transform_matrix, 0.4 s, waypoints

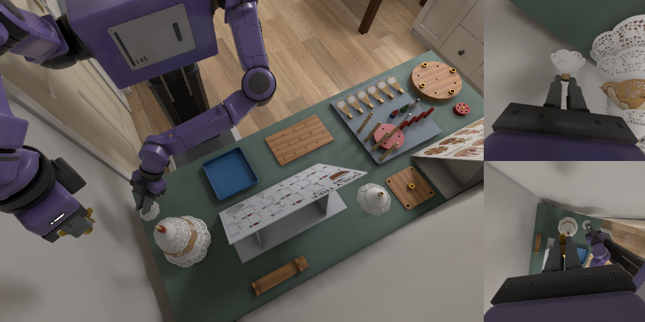R 601 -204 588, 9 -17 -98, -88 -47 0, 10. L 455 -239 159, 41 -57 -71, 82 58 1, 15. Camera 768 14 973, -38 10 -92, 39 92 -6
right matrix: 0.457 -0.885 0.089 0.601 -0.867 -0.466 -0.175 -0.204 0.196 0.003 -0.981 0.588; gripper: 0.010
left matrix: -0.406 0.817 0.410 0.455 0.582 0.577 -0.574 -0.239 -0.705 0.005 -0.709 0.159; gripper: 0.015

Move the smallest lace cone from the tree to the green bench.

right matrix: 0.454 -0.887 0.089 0.601 -0.870 -0.462 -0.172 -0.205 0.194 0.001 -0.981 0.588; gripper: 0.000
left matrix: -0.384 0.839 0.385 0.450 0.596 0.544 -0.591 -0.241 -0.705 0.003 -0.709 0.063; gripper: 0.000
